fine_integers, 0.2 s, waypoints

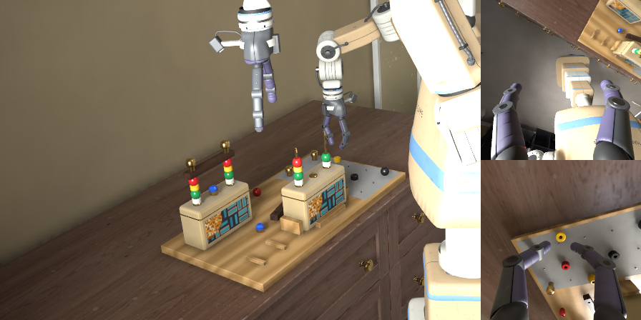R 320 -611 85, 0 0 -100, -67 74 0, 31, tips 0 -24 146, 0 23 146. L 375 165 474, 0 0 -100, 0 -100 0, 126, tips 0 75 146, 0 -74 147. Base. Camera 158 1274 858, 22 -89 -39, -97 -19 -12
31979,-61135,8453,11345,-29244,-1,3110,0,-2421,14573,0,2349,14608,37475,16486,47418,-31406,-9,24,12610,0,7456,14602,0,-7404,14655,0,0,0

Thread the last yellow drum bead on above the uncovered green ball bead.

32017,-61164,6865,11352,-29244,21,3099,0,-2360,14569,0,2360,14602,37464,16372,47426,-31409,-12,2,12610,0,7456,14602,0,-7404,14655,76,69,10
